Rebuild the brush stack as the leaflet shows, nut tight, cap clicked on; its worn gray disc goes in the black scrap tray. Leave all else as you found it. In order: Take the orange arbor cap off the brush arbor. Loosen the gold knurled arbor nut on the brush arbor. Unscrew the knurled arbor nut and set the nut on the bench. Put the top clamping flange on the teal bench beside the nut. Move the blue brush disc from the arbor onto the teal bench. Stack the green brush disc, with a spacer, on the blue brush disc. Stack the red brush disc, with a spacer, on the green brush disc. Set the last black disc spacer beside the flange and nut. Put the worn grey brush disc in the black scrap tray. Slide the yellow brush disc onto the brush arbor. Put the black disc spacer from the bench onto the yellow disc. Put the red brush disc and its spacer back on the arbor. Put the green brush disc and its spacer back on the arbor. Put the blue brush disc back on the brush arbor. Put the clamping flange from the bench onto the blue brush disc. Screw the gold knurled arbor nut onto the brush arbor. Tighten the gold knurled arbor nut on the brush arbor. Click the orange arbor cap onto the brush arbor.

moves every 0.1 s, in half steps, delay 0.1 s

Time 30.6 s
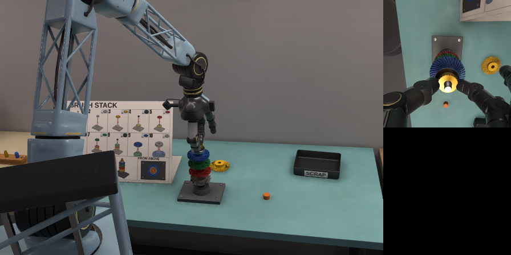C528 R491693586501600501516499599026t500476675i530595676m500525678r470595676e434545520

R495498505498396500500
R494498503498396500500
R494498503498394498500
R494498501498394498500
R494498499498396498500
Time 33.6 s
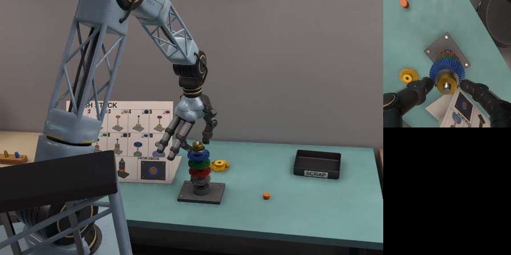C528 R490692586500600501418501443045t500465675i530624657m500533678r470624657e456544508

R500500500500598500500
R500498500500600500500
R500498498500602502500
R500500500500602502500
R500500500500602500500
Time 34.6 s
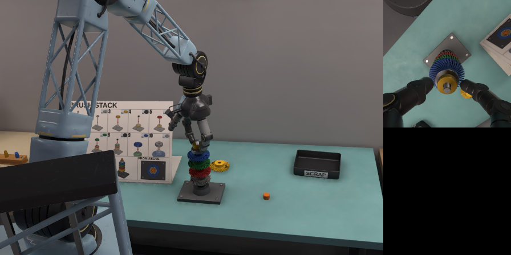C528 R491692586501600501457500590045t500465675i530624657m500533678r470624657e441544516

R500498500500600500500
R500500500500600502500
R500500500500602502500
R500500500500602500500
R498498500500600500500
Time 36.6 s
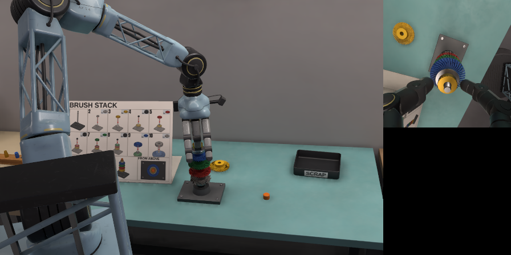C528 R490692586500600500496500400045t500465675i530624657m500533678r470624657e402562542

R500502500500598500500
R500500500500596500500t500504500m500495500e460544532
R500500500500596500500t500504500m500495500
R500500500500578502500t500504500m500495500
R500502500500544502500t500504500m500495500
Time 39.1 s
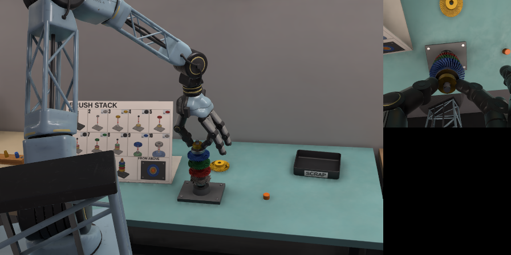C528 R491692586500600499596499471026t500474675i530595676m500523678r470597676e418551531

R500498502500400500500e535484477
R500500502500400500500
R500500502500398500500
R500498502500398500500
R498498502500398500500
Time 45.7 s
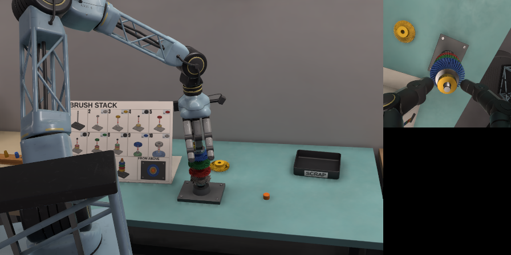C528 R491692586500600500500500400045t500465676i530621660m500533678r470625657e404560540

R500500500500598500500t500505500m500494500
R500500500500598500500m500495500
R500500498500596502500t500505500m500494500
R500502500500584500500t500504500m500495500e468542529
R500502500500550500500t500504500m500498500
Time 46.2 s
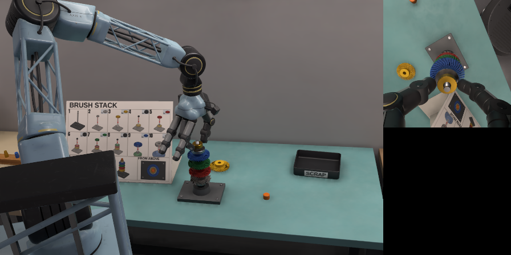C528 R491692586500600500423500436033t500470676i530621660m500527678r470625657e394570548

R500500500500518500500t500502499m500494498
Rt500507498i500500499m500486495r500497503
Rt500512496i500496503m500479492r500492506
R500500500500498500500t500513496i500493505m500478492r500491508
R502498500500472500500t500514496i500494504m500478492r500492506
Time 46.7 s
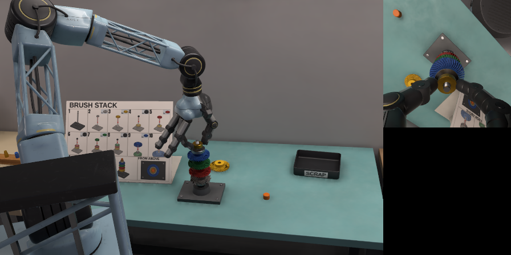C528 R491692586501600500411500455027t500473675i530617664m500524678r470621660e391574550

R502498500500434500500i500497502r500492506
R502498500500410500500i500499500r500492506
R500498500500404500500r500492505
R500498500500402500500r500493504
R500498500500400500500e536464470
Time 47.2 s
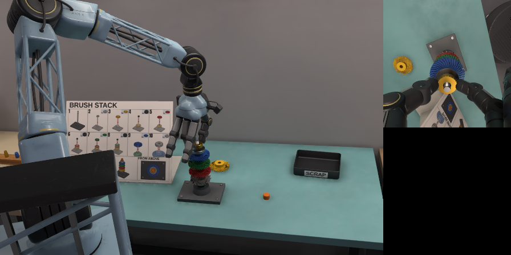C528 R491692586500600500447500415026t500474675i530604673m500524678r470609670e397566545

R502498500500400500500i500505497r500494503
R500498500500398498500r500494503
R500498500500398500500
R500498500500398500500r500495502
R500500502500400500500
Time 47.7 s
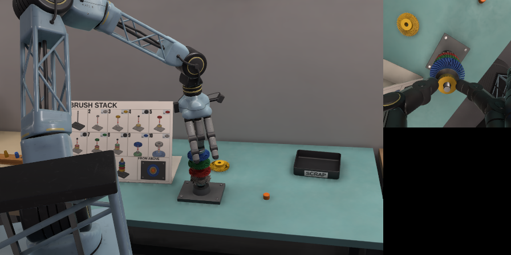C528 R491692586500600500534500406026t500474675i530607671m500524678r470600674e407557538

R500498500502400500500r500496502
R500498500500398500500
R500500500500398500500
R500498502500400500500
R500498502500400500500
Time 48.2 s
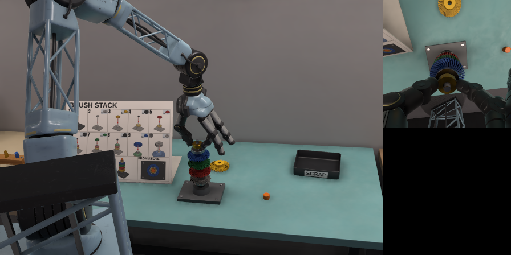C528 R491692586500600500595500468026t500474675i530607671m500524678r470595676e419550530

R500500502500398500500
R500500500500398500500
R500498500500398500500
R500500500500400500500e529490480
R498500500500400500500
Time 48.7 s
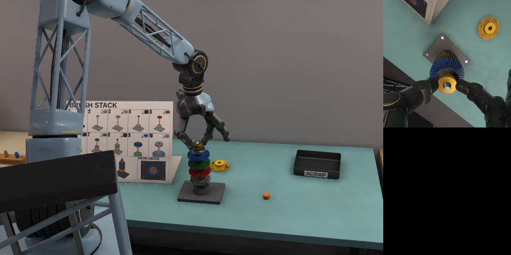C528 R491691586500600500588500547026t500474675i530607671m500523678r470595677e428547523

R498498500500398500500
R500498500500398500500
R500500500500398500500
R498500500500400500500
R500498500500400500500
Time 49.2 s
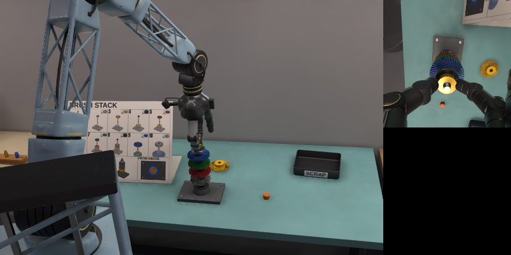C528 R491691586501600500509500600026t500474675i530607671m500523678r470595677e437545518

R498498500500398500500
R498500500500398500500
R500500500500398500500
R500500498500400500500
R500500498500400500500
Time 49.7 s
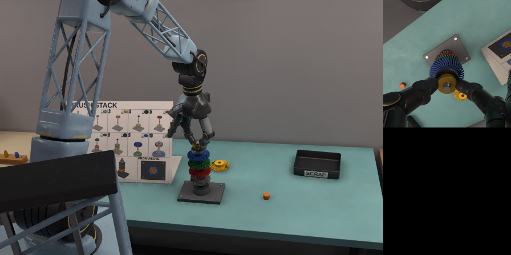C528 R490691586501600501427500569026t500474675i530608671m500523678r470595677e445544513

R500500500500398500500
R500500500500398500500
R500500500500398500500
R500500498500400500500
R500500500500400500500
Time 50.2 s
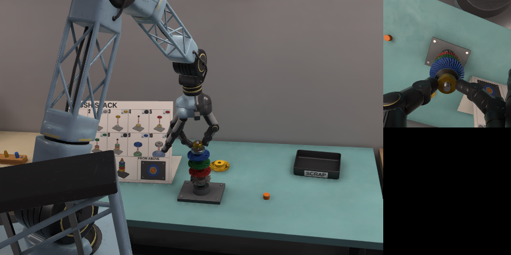C528 R490691586500600501401500485026t500474675i530608671m500523678r470595677e453544509

R500500500500398500500e526502486
R500500500500406500500t500509497m500484495
R500500500500440500500t500503499m500495499
R500500500500476500500t500499500m500501500e517502489
R500500500
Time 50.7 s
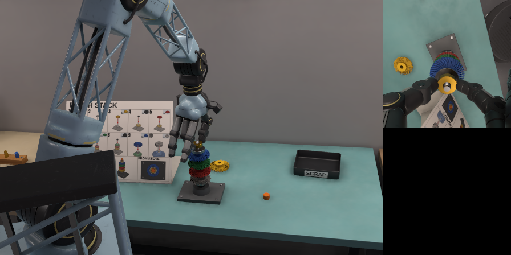C528 R490691586500600501441500419027t500473675i530608671m500524678r470595677e460545505

Rt500499500
Rt500499500m500500499
Rt500496500m500503500
Rt500492500i500506496m500508500r500511494
Ri500511491m500508500r500517491
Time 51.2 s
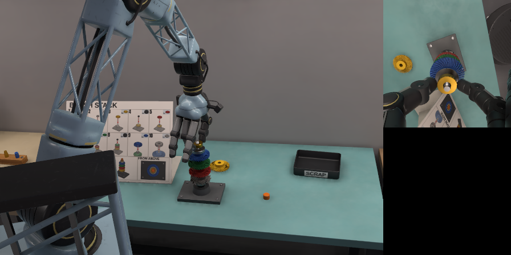C528 R490691586500600501443500418034t500470676i530608671m500527678r470595677e461545505

Rt500496500i500509493m500505500r500517490
Rm500501500r500516489
R500500500500524500500i500513489r500514490
R500500500500564500500i500511491r500511491
R498500500500592500500i500510491
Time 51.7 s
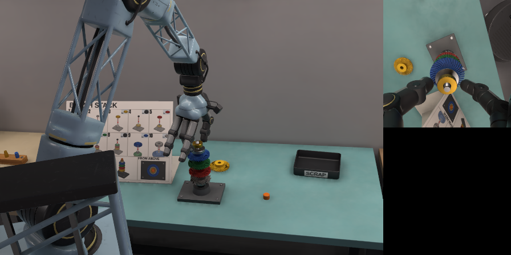C528 R490691586500600501434500425045t500465676i530617664m500533678r470620661e460545505

R498500500500602500500i500505496
R500498500500602500500i500505496
R500498500500602500500r500501499
R500498500500600500500i500502498
R500500498500600500500
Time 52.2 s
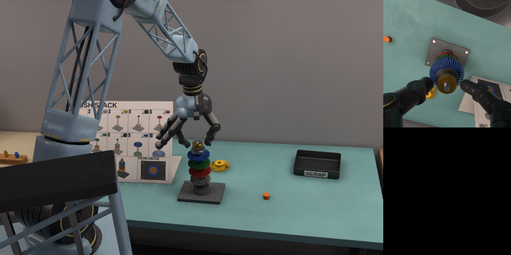C528 R490691586500600501400500506045t500465676i530623658m500533678r470624657e453544509

R500500500500602500500i500502498
R500500500500602500500
R500500500500602500500
R500500500500600500500
R500500500500600500500
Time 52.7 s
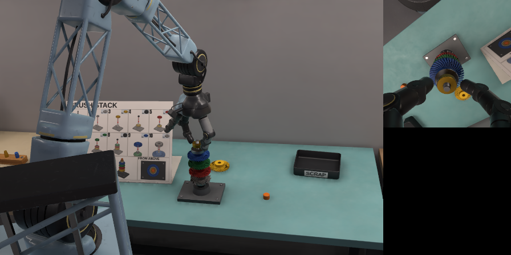C528 R490691586500600501443500582045t500465676i530623659m500533678r470625657e445544513

R500500500500600500500
R500500500500602500500
R500500500500602500500
R498498500500602500500
R500498500500600500500e463508522
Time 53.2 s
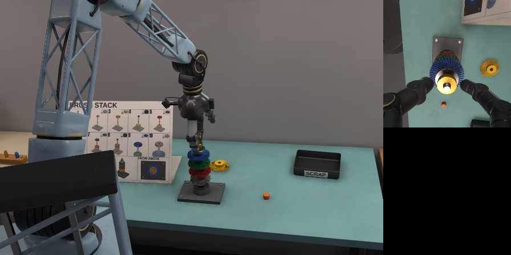C528 R491691586501600500529500596045t500465676i530623659m500533678r470625657e437545518

R500500500500600500500
R500502500500600500500
R500500500500602500500
R500498500500602500500
R498500500500602500500
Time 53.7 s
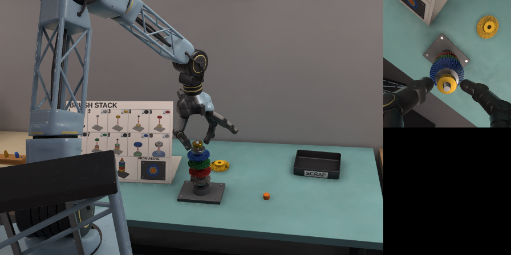C528 R491691586500600500593500536045t500465676i530623659m500533678r470625657e428547523

R498500500500600500500
R500500500502600500500
R500500500502600500500e457518526
R500500500500602500500
R498500500500602500500
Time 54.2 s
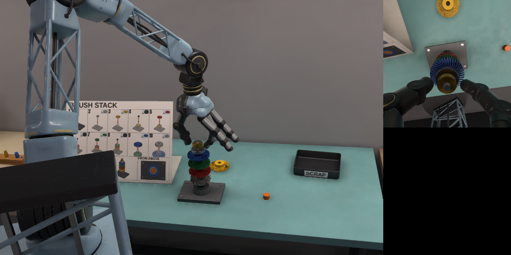C528 R491691586500600500586500449045t500465676i530623659m500533678r470625657e419550529

R500500500500600500500
R500500500500600500500
R500500500500600500500
R500500500500602500500
R500500500500602500500i500502498
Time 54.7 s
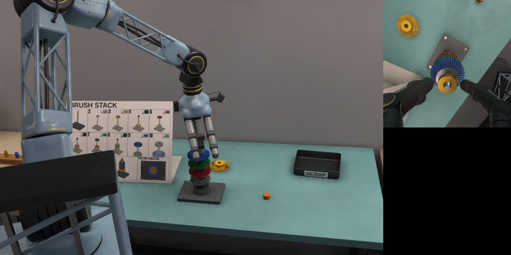C528 R491691586500600500513500401045t500465676i530623659m500533678r470625657e408556537

R500502500500600500500t500504500m500496500
R500502500500598500500t500505500m500495500e457540535
R500500500500596500500m500495500
R500500500500596502500t500505500m500495500
R500500500500590502500t500505500m500495500
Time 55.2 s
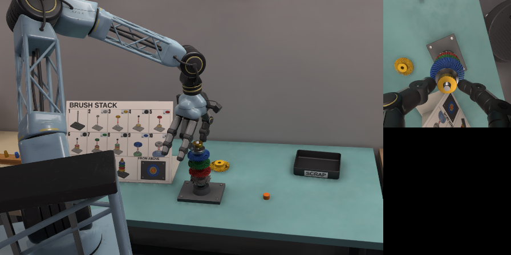C528 R491691586501600500431500427036t500469676i530622660m500528678r470625657e397566545

R502500500500558500500m500495500
R500500500t500505500m500495500
R500500500500502500500t500504499i500502498m500492498r500498502
Rt500509497i500498501m500484494r500495505
Rt500514495i500494505m500477491r500493506
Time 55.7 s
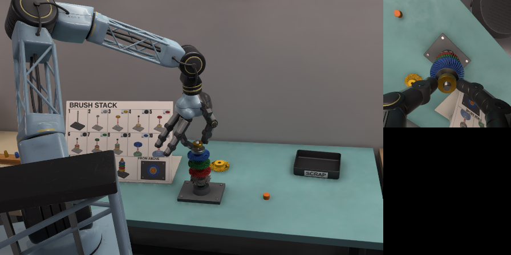C528 R491691586500600500411500455029t500472676i530621660m500525679r470624657e393571549

R500500500500480500500i500493506r500492506
R500500500500444500500t500514495i500494504m500477491r500492506e516478486
R500498500500414500500i500495503r500492506
R500498500500402500500i500495503r500492505
R500498500500402500500i500493504r500492505
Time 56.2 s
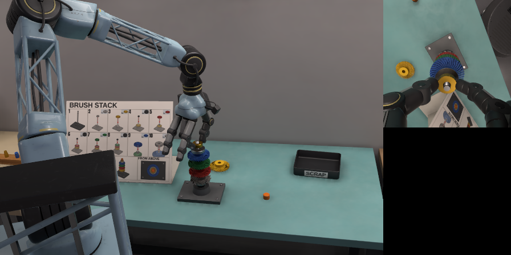C528 R491691586500600500437500422027t500474675i530610669m500524678r470612667e396567546

R500498500500400500500i500492505r500492505
R500498500500400498500i500493504r500492505
R500498500500398500500i500494503r500492505
R500498500500398500500
R500498500500398500500
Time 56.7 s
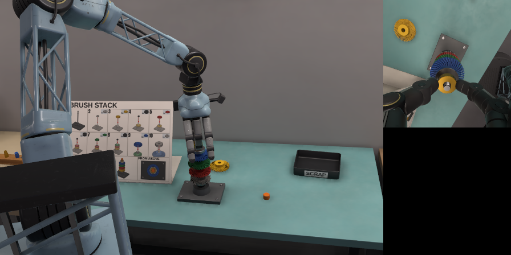C528 R491691586500600500522500402027t500474675i530600674m500524678r470600674e407557538

R500498500502400500500i500497501r500499500
R500498500500400500500
R500498500500398500500i500497501r500499500e537482474
R500498500500398500500i500498501r500498501
R500498500500398500500
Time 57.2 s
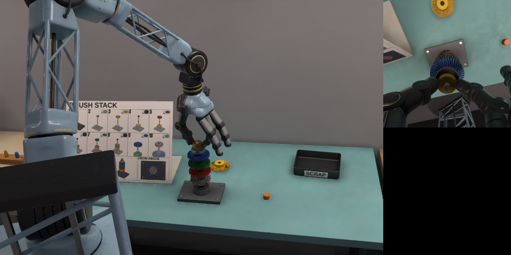C528 R491691586500600500590500457027t500474675i530596676m500524678r470597675e417551530

R500498500500398500500
R500498500500400500500
R500498500500400500500
R498498500500398500500
R498498500500398500500
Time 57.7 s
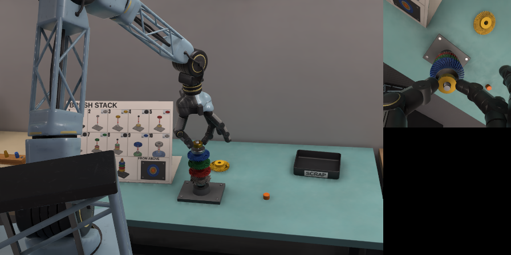C528 R491691586501600500590499544026t500474675i530595676m500524678r470596676e427547524

R498498500500398500500
R500498500500400500500
R500500500500400500500
R500500500500398500500
R498498500500398500500
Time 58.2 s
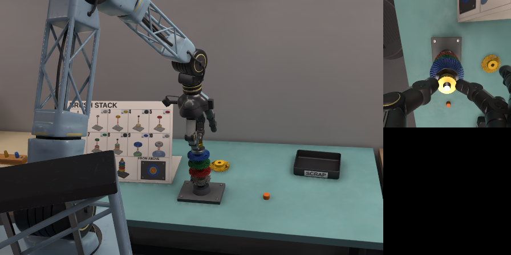C528 R491691586501600500530499595026t500474675i530595676m500524678r470596676e436545518

R498498500498398500500
R500500500498400500500
R500500500500400500500
R500498498500402500500
R500498498500402500500
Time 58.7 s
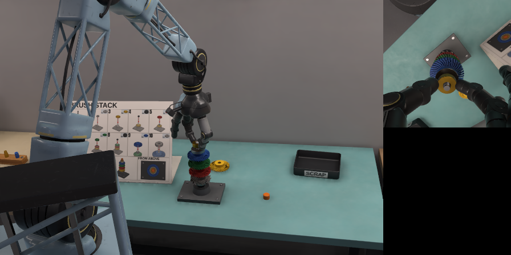C528 R490691586501600500436500577026t500474675i530595676m500523678r470596676e444544513

R500498500500402500500
R500498500500404500500
R500498500500404500500
R500498500500404500500
R500496498500402500500
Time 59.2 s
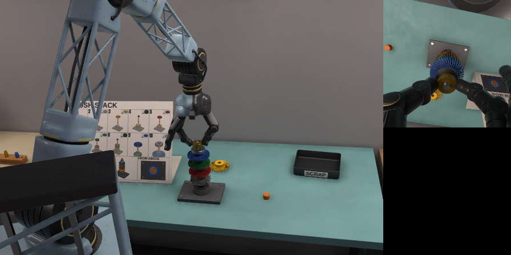C528 R490690586500600501401500510026t500474675i530595676m500523678r470596676e451543509

R500498498500404500500e522500487
R500498500500430500500
R498500500500468500500
hold
hold
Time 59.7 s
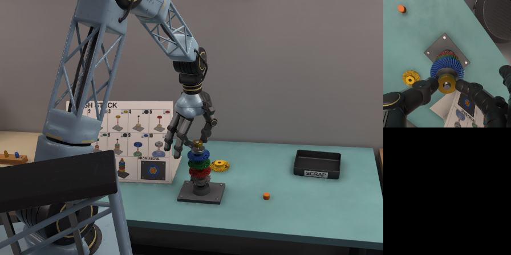C528 R490690586500600501416501446026t500474675i530595676m500523678r470596676e456544506

hold
R500480500
R500460500
R500440500
R506434501
R525442506500504500500
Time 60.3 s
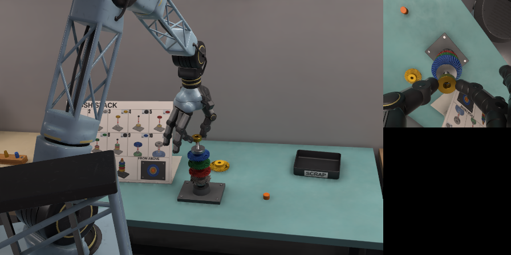C528 R490683586500600501415501447026t500474675i530595676m500523678r470596676e454541503

R550458513500508500500
R580480521500510500500
R599498526500510500500
R605520529500512500500
R603536527500512500500
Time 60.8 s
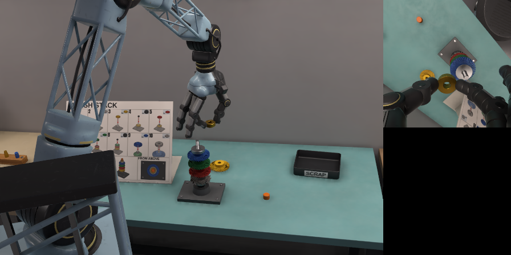C528 R505674590500600501412501452026t500474675i530595676m500523678r470596676e458543503

R597552526500512500500
R590562523500512500500
R580576521502512498500
R569586518502512498500
R559594516502512498500
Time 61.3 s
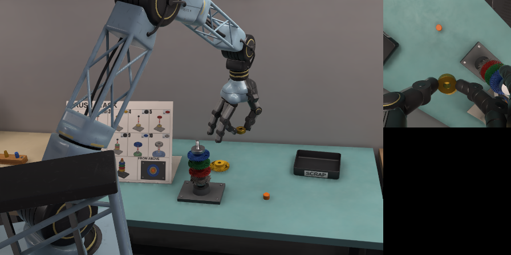C528 R529688596499600500407499462026t500474675i530595676m500523678r470596676e475557514

R550600513502512498500t500512496m500479492r500499500
R538606511502512498500t500511497m500482494
R529608508502512498500t500510497m500484494r500499500
R521610505502512498500t500509498m500485495
R513610504502512498500t500508498m500486496
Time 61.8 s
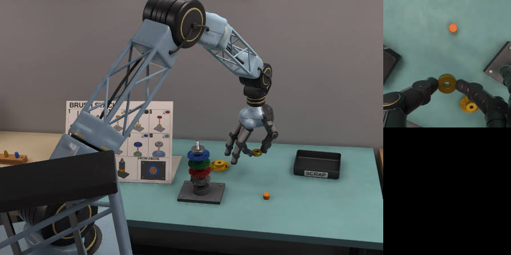C528 R541713599500600500404500472027t500473675i530595676m500524678r470595676e487574525

R505602503502510500500m500487496
R500588502502506500500t500506498m500490497
R500560500502504498500t500502499m500497499
R498534498t500499500m500500499
R498512500m500501500
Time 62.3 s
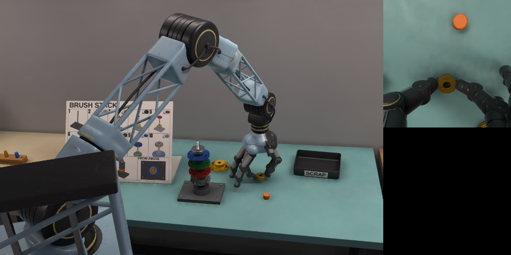C528 R543736600499600501402499479028t500473676i530595676m500524678r470594676e493588532

Rt500499500
Rt500499500m500501500
Rt500497500m500502500
Rt500495500i500510495m500506500r500510495
Ri500517491r500517491
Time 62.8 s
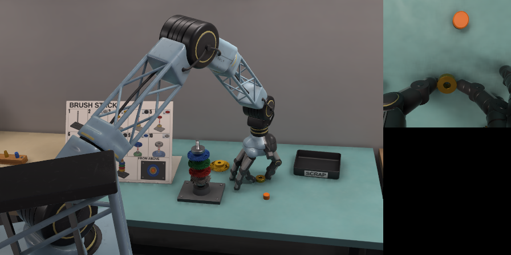C528 R543739600500600501402501480033t500470676i530595676m500527678r470595676e493589533

Ri500520488r500517490
Ri500516489m500503500r500516489
Ri500513490m500501500r500514489
Ri500509492r500511492
Ri500506495r500507495
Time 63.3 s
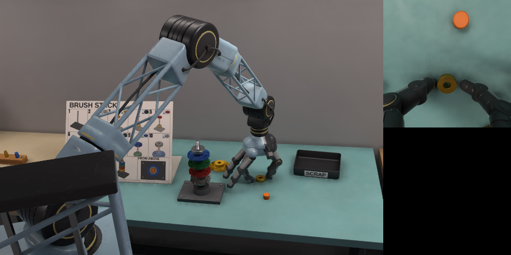C528 R543739600500600501402501480042t500466676i530620661m500532678r470619661e493589532

hold
hold
R500474500t500496500m500503500e488486500
R498448500t500493500m500507500
R494416499r500500499
R491400495498500500500m500504500
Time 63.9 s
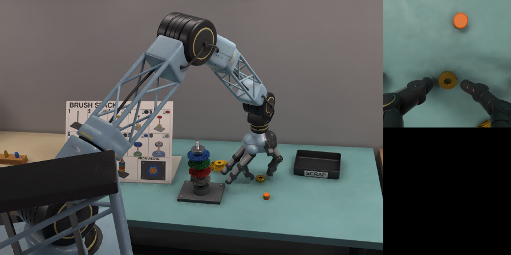C528 R543734600501600501402501480048t500464676i530624657m500535678r470624657e491586532

R487390496r500501499
R477390495r500503497
R466394491r500503497
R458398488r500505496
R447404486
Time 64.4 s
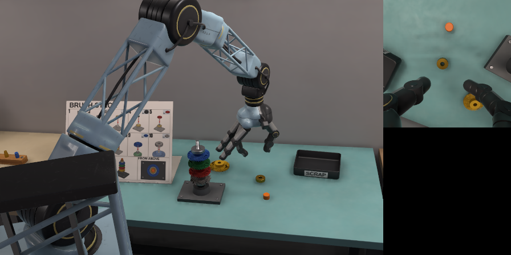C528 R540710599501600501402501480055t500460676i530624657m500538678r470621660e482569523

R437410483
R426420481
R416430478
R408444477r500502498
R401456474
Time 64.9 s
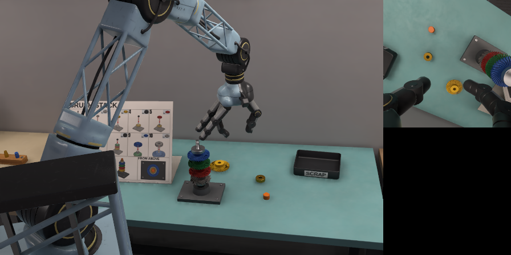C528 R522686594501600501402501480055t500460676i530624657m500538678r470624658e468553513

R397472473
R395486473
R405506476
R420524479
R452542487
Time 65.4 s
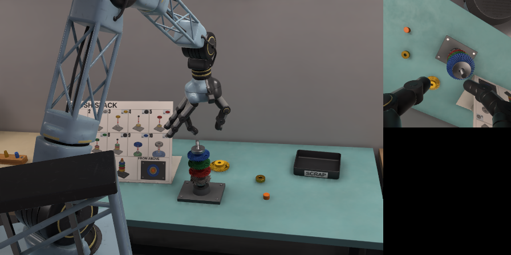C528 R497680588501600501402502480055t500460676i530624657m500538678r470623659e453542504

R479556495
R496564499
R500564500500500502500
R498544500
R500524500t500502500m500498500r500502498
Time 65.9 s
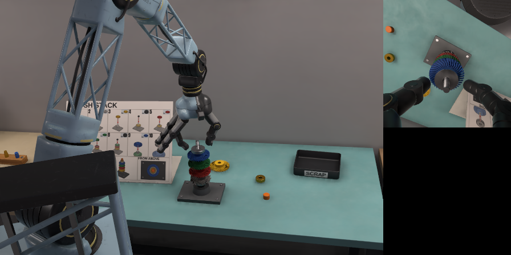C528 R490693586500600500402500480055t500460676i530624657m500538678r470623659e455545509

R500510498t500505500m500495500
R500506498t500509500m500491500
Rt500503500m500498500
Rt500503499i500498501m500495499r500501499
Rt500507498i500494505m500488497r500498502
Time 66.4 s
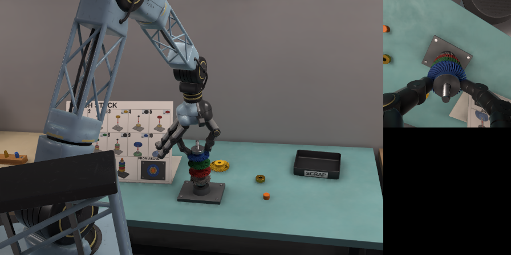C528 R490697586500600501402500480044t500465676i530624657m500532678r470622659e456546511

Rt500513497i500493506m500480494r500494505
Rt500513496i500492506r500492506
R500490500t500516496i500492506m500479494r500492506
R500472500i500492506r500494504
R500448500i500492505r500498501
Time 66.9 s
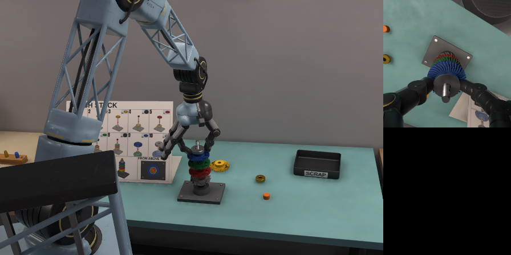C528 R490697586500600501402500480040t500467675i530615665m500530677r470611668e456546511

R500424500i500492505m500479493
R502422502t500514496i500492505r500503498
R508440503i500492505m500478493
R529466508i500492504r500504497
R559484516
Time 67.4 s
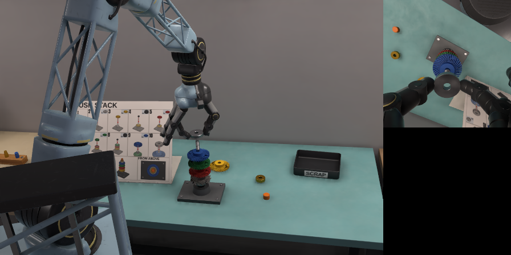C528 R491681586500600501402501480039t500467675i530603673m500530678r470605672e451541503

R584500522e536524527
R599514526i500497501
R605528527
R605538525
R599552524
